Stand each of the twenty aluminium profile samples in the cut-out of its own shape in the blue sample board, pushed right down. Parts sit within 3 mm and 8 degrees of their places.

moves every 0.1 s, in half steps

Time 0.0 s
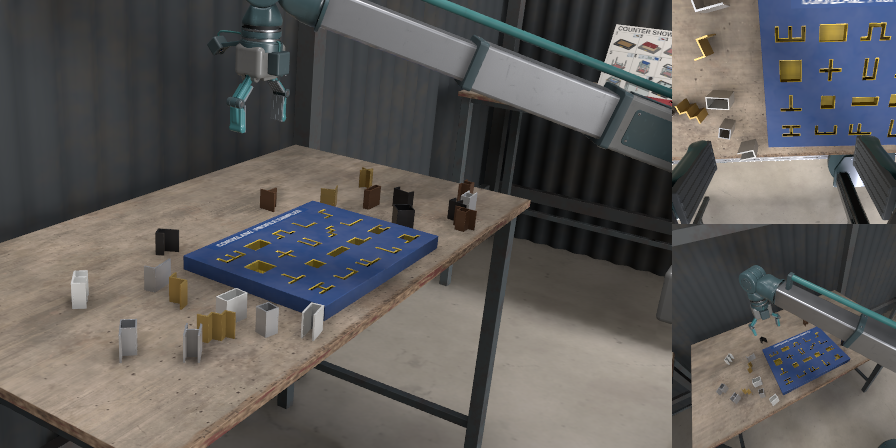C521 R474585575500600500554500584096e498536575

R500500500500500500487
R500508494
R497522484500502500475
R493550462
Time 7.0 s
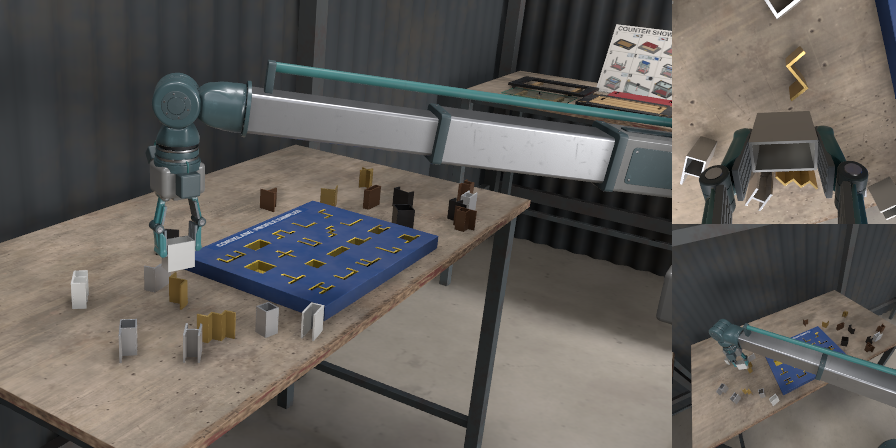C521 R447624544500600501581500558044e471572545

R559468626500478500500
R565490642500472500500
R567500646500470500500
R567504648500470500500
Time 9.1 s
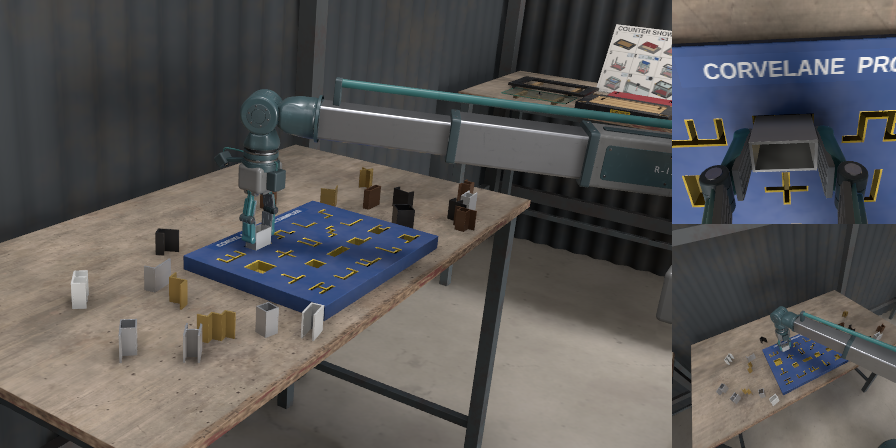C521 R474642601500600500555500583044e498587599

R500516500
hold
hold
R500502500500500500510
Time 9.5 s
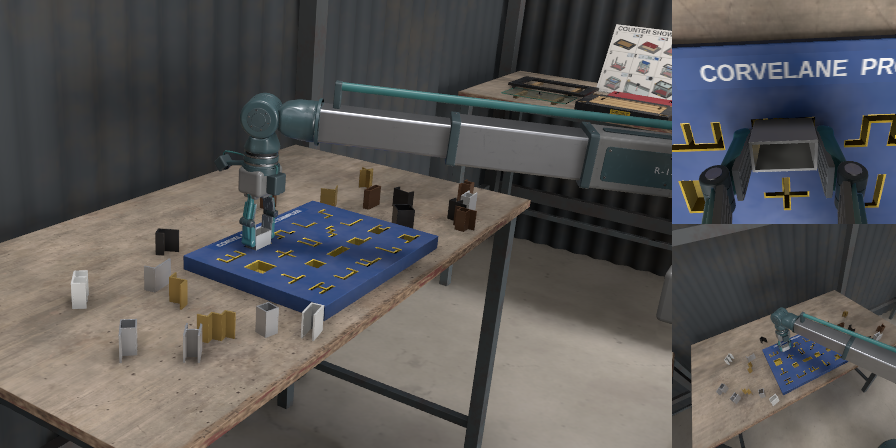C521 R474644601500600500555500583044e498588598

hold
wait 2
R500500500
hold
hold
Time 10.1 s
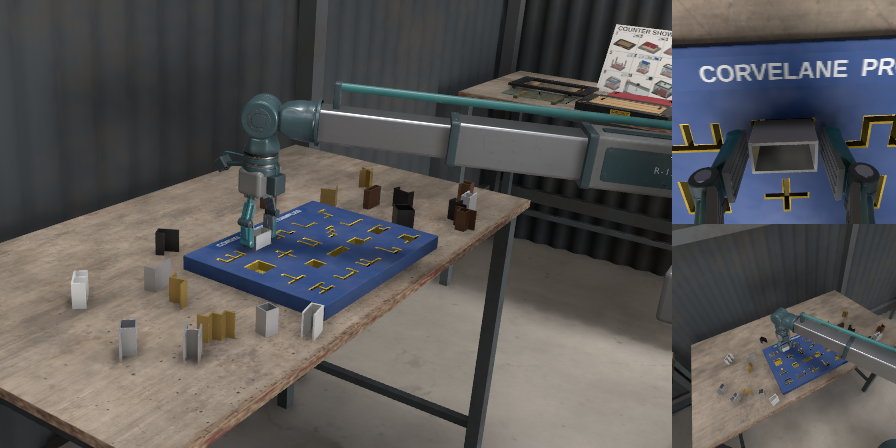C521 R473644601500600500555500583054e498588599

R500484500
R500462500
R498422498500502500500
R490398490500508500500
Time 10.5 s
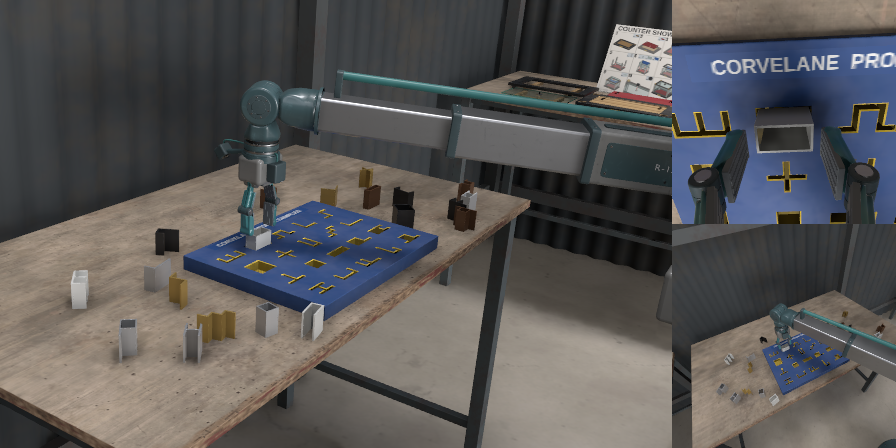C521 R473636601500600500556500583055e498583598

R460410459500530500500
R429444429500558500487
R413478413500584500500
R413494415500600500474
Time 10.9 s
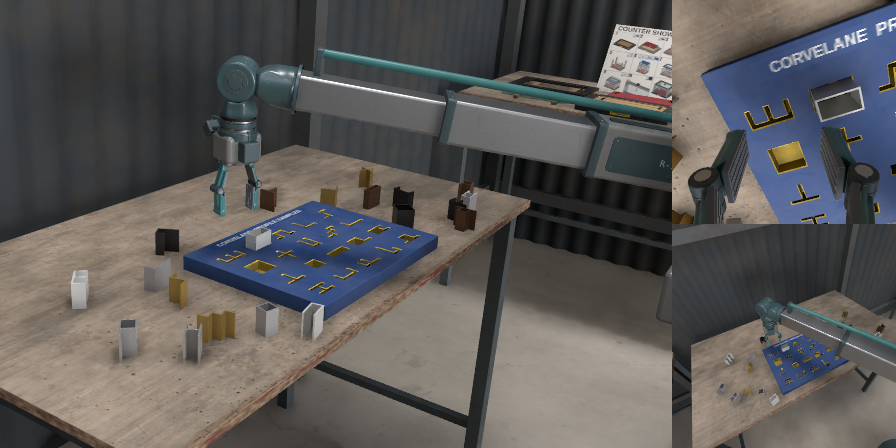C521 R464626592500600501577500563054e489572590

R421498421500606500500
R421500421500608500462
R415504415500602500500
R409510407500594502500
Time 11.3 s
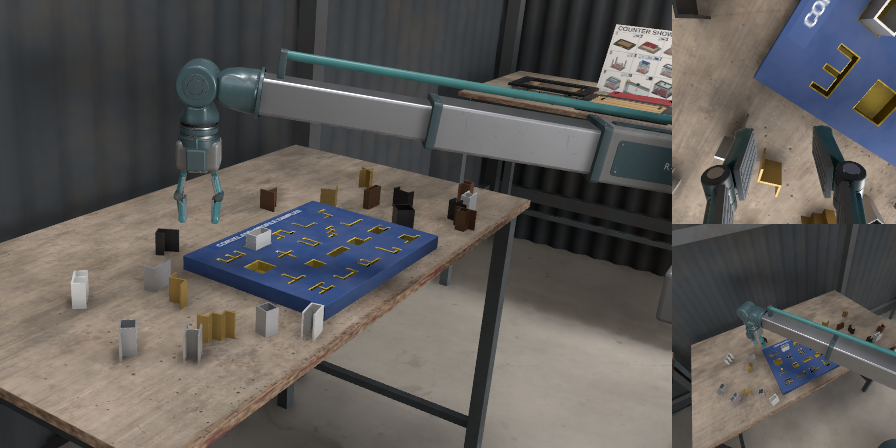C521 R449626577501600501600499504043e474572577

R413522411500576502500
R425532425498556502500
R450536450498534500500
R473534473498518500500
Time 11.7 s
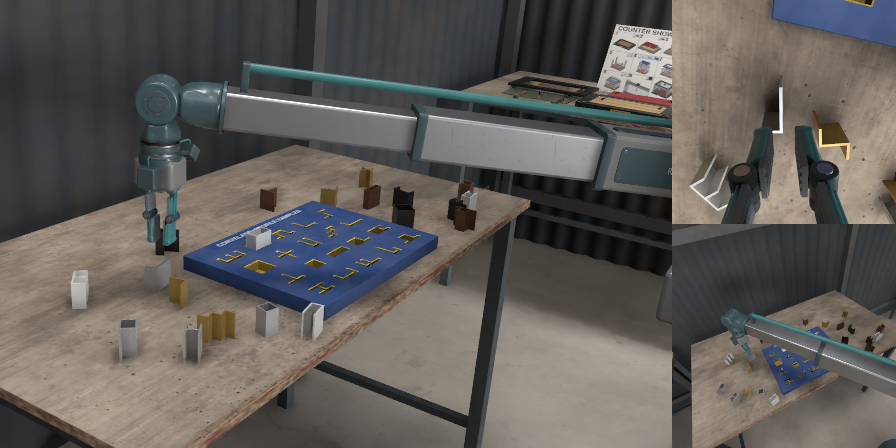C521 R436631563500600500594500467016e461576565

R490522488
hold
hold
hold
R502510508
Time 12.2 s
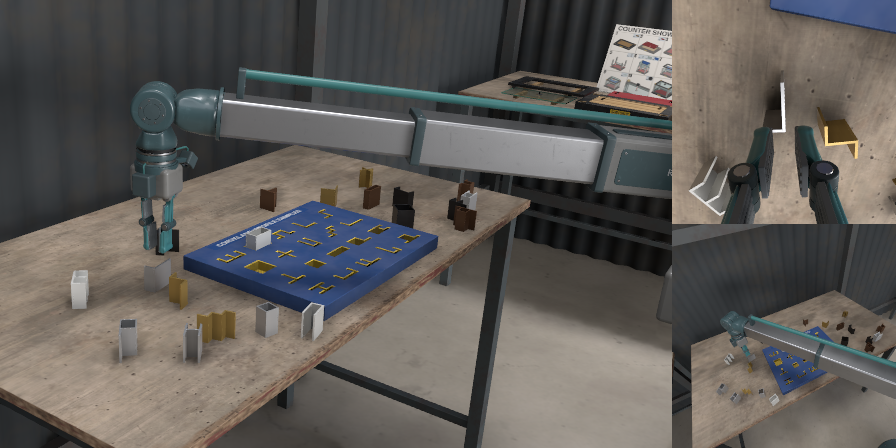C521 R435634562500600500593500464016e459579563

R507522516500502502500
R507544518
R507560514
R504560506502502500500
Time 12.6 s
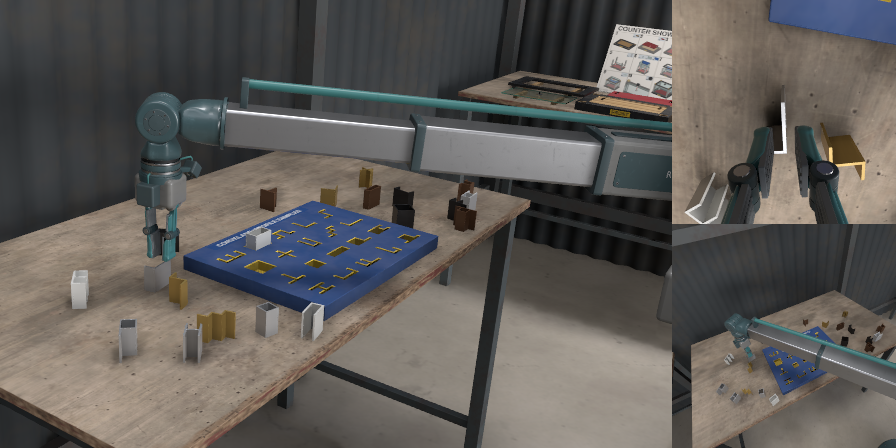C521 R436640564500600500593500463016e461584566

R500544504
R500524500
R500512500
hold
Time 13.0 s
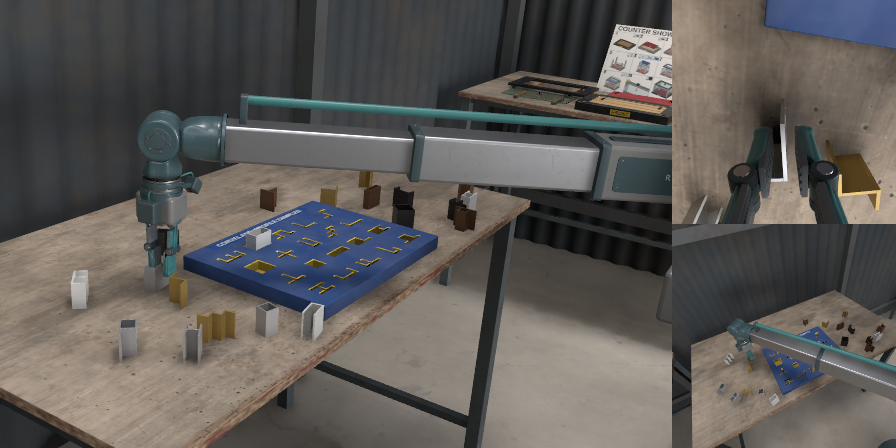C521 R436646565500600501593501462016e461590566

R500500500500500500484
hold
R500500500
hold
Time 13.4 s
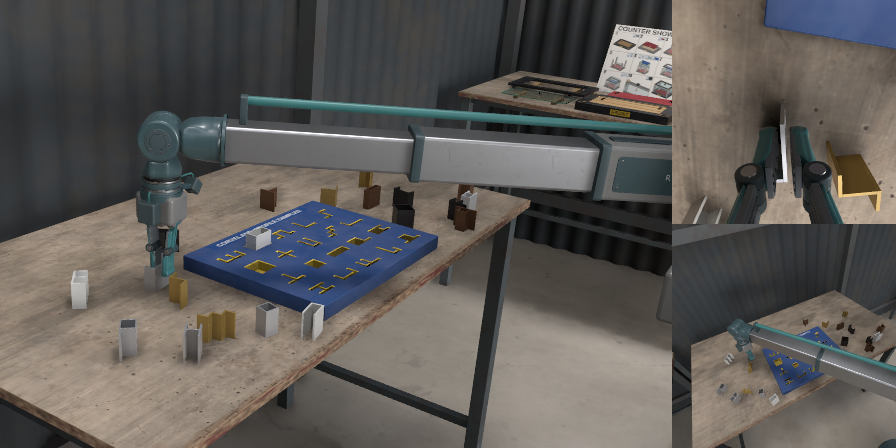C521 R436646565500600501593501462004e461590566

hold
hold
hold
hold
R502486502
